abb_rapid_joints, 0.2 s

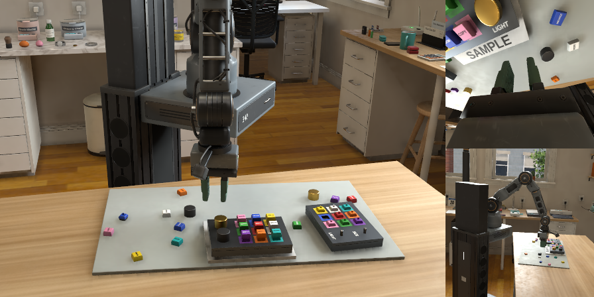R joints 64 41 116 1 23 6, 238 -355 872, 1 0 -100, -94 -33 -1, 27. Torso joints 572. Base. Camera 664 -1268 1392, -38 84 -38, 91 41 1
MoveAbsJ [63.6,40.9,116.1,1.3,23.0,5.9], vmax, fine, tool0;
g_MoveTo 27.3;
Set_torso [572.1];
Set_base [0.0,0.0,0.0];

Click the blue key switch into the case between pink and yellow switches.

MoveAbsJ [71.9,41.5,114.9,0.0,23.5,2.8], vmax, fine, tool0;
